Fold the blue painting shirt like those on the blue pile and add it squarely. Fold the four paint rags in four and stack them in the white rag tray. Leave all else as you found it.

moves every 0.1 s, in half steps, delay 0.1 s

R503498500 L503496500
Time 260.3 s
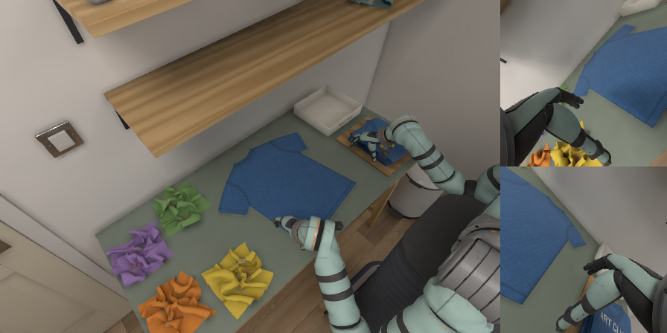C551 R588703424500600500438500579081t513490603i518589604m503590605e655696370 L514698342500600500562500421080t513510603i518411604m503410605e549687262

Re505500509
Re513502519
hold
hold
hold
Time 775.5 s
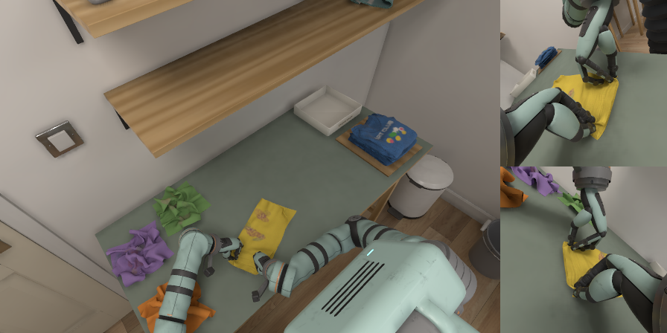C551 R489731328492600498461499592005t511534605i516543606m504559604e565702345 L469731340506599491415500447000t513471604i521463604m504455604e437689262

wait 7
R503496500 L501496498
R504488501 L500488500
R503478503e497496503 L502478501
R503470500e495494503 L504470501
R503466500 L504466501i496507497
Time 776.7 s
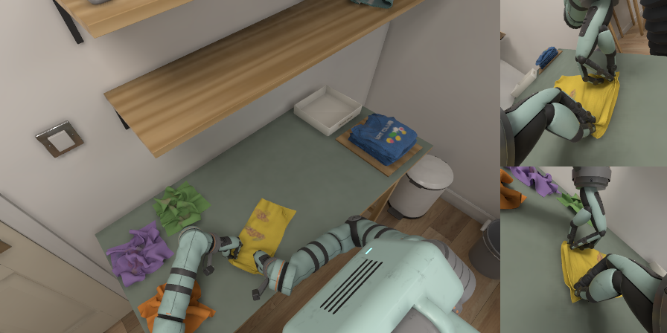C551 R490728328492600498461499592001t509536604i516540605m504559604e565702345 L469728341506599491415500447000t512471604i521463604m504455603e435688262

R503468503 L503468503
R503474503 L502474501
R503482500 L502482501
R501490498 L500488500
L501494498
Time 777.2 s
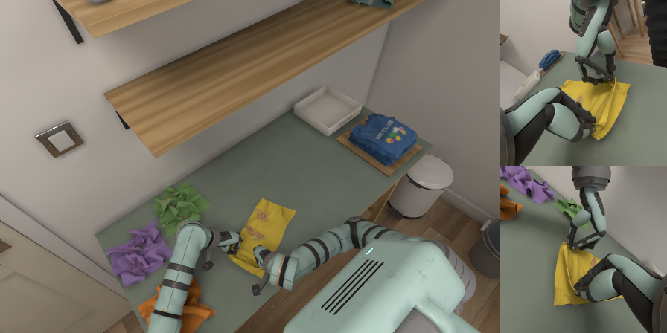C551 R490721329492600498460499592001t509536604i516540605m504559604e564703344 L469722341506599491415500447000t512471604i521463604m504455603e434685264

hold
hold
hold
R501500498500502500500 L500502497500500497500
R498504499500504500500 L500506497500500494500
R498510499500504500500 L500510497501500490500
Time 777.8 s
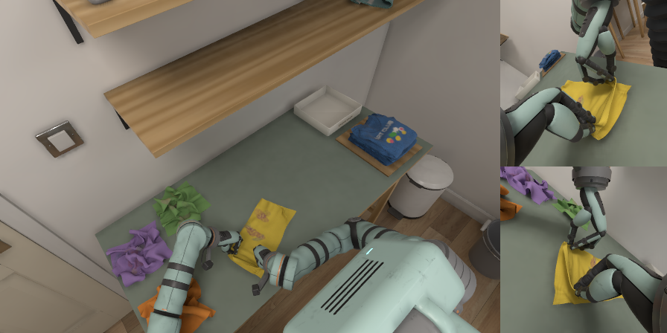C551 R490722329492600498462499592001t509536604i516540605m504559604e564703343 L469722341507599491415501447000t512471604i521463604m504455603e435686263

R497514500500506500500 L498514496502500486500
R496518502500508500500 L498516496503500484500
R496518502500508500500 L500518497503500484500
R497516500500506500500 L498518496502502486500
R497514500499506502500 L498516496502502486500
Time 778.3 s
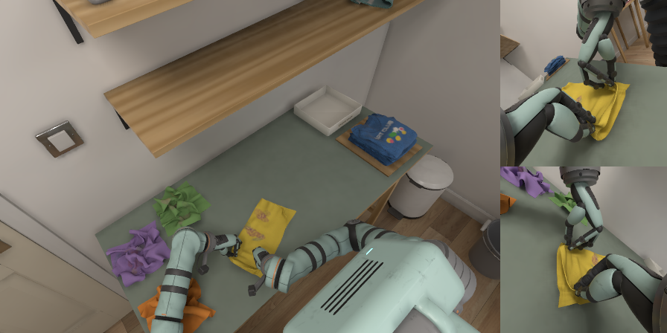C551 R489727330492600498467499595001t509536604i516540605m504559604e564704342 L469727341521598493416514447000t512471604i521463604m504455603e437690261

R499512502499506502500 L500512497502500488500
R500508500 L503506497501500493500
L503502497
hold
L500498500500500500500
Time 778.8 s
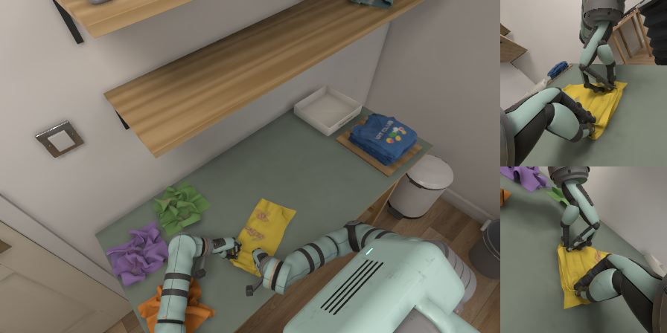C551 R488730330491600497470500595001t509536604i516540605m504559604e564704342 L469730340528596494417521448000t511471603i521463604m504455603e438692261

hold
hold
hold
R498496499500502500500t504503498i501499499m500502500
Rt503487501i502517503m500506501
R500496497500502500500t503476501i501526501m500508501
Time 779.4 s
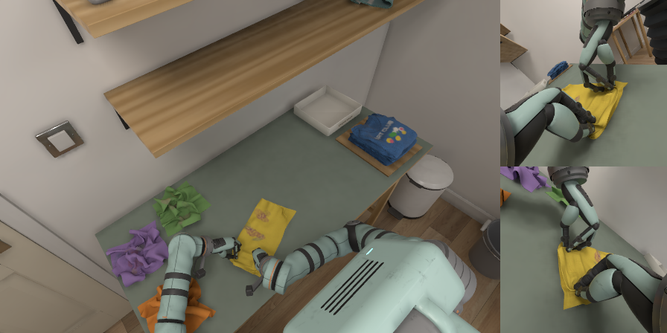C551 R488730330491600497471500596002t509536603i517541605m504560604e563704341 L469730341528596493417521448000t511471603i521463604m504455603e438692261

Rt504475501i500523500m500507501e495496503
R501496498501502498500t501484500i500515498
R500496500
R498496499502502501500t500498500
hold
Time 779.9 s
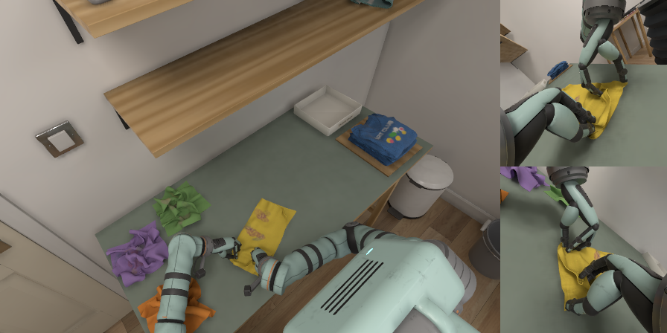C551 R488729330492600498472500596044t513511605i518567605m504568605e562704341 L469730341528596493417521448000t511471603i521463604m504455603e438692261

R500496497500502500500
hold
R500496497500502500500e497510487
Re500514482
R498498499500502500500
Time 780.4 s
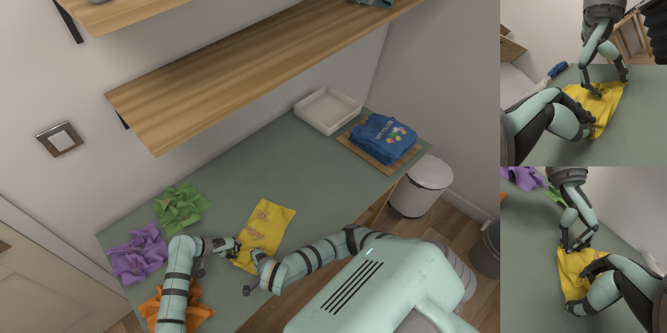C551 R487729330492600498474499597045t513511605i518568605m504568605e562707338 L469730341528596493417521448000t511471603i521463604m504455603e438692261

R498496499502502501500e499508486
R501496498502502501500e500510484
hold
hold
hold
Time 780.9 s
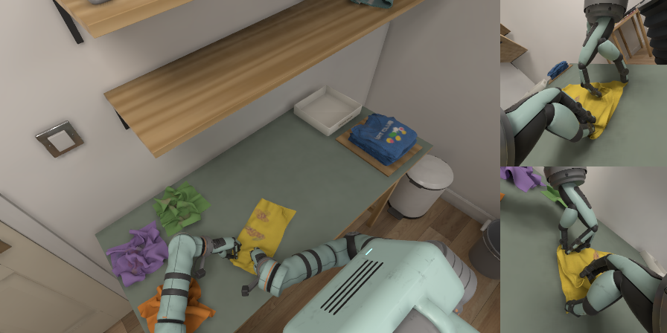C551 R487729330491600499476499597045t513511605i518568605m504568605e562709335 L469730341528596493417521448000t511471603i521463604m504455603e438692261

R503496497
R505494494e501510483
R506492490e502516473
R507492488e503514474
R509492486e503514474
R510492485e503514474
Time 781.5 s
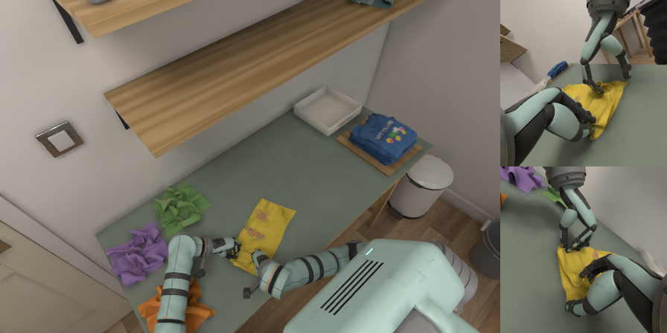C551 R488728328491600499476499597045t513511605i518568605m504568605e564713328 L469730341528596493417521448000t511471603i521463604m504455603e438692261

R511494483e503514474
R511494483e505512473
R511494483
R513494485
R512492486
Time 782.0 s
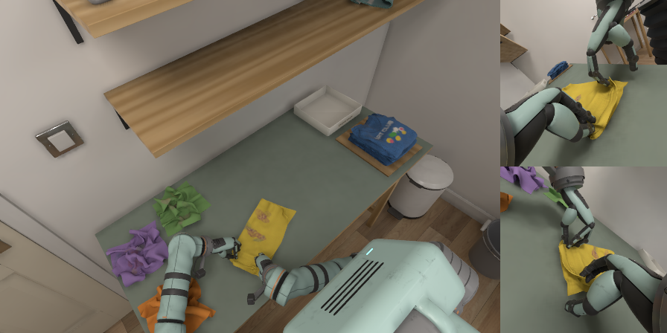C551 R491727324491600499476499597045t513511605i518568605m504568605e566716321 L469730341528596493417521448000t511471603i521463604m504455603e438692261

R510490488
R509488489
R509488492
R508488494e498508477
R505492494e498506477
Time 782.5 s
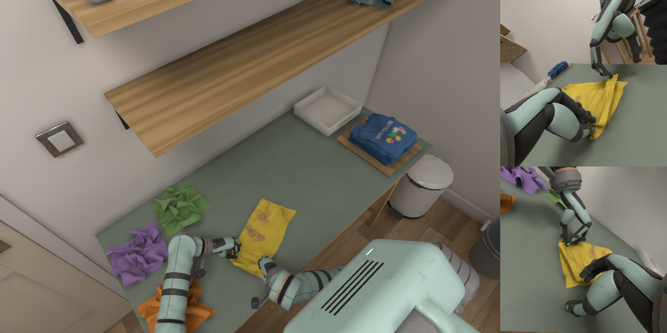C551 R494724321491600499476499597045t513511605i518568605m504568605e566718315 L469730341528596493417521448000t511471603i521463604m504455603e438692261

R504494495e499502489
Ri500499500
hold
hold
hold
R497498503501500498500t500503500i500498500m500497500
